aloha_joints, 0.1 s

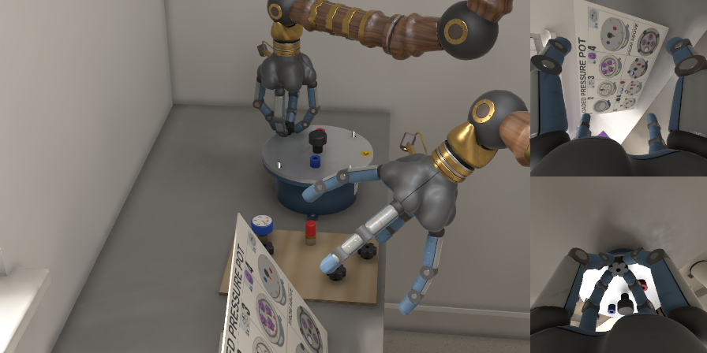R joints -1 21 48 76 -15 -90 157, 567 -555 131, 0 0 -100, -92 39 0, 29, tips 0 -25 178, 25 0 178, 0 24 178, -26 -1 178. L joints 78 48 -131 126 -2 -70 119, 556 149 291, 64 -9 -76, -54 -76 -37, 195, tips 0 110 179, 110 0 179, 0 -110 179, -110 0 179. Torso joints 630. Base. Camera 810 1204 1078, -9 -85 -52, -99 12 -2
[1.353, 0.834, -2.293, 2.204, -0.033, -1.217, 2.085, 1.00, 0.000, 0.110, 0.179, 0.110, 0.000, 0.179, 0.000, -0.110, 0.179, -0.110, 0.000, 0.179, -0.015, 0.364, 0.844, 1.325, -0.261, -1.570, 2.747, 0.15, 0.000, -0.025, 0.178, 0.025, 0.000, 0.178, 0.000, 0.024, 0.178, -0.026, -0.001, 0.178, 0.630, 0.000, 0.000, 0.000]

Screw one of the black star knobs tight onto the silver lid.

[1.354, 0.835, -2.294, 2.204, -0.033, -1.216, 2.086, 1.00, 0.000, 0.110, 0.179, 0.110, 0.000, 0.179, 0.000, -0.110, 0.179, -0.110, 0.000, 0.179, -0.035, 0.368, 0.867, 1.330, -0.278, -1.567, 2.875, 0.07, 0.000, -0.012, 0.172, 0.006, -0.001, 0.167, -0.002, 0.005, 0.168, -0.007, 0.000, 0.169, 0.630, 0.000, 0.000, 0.000]
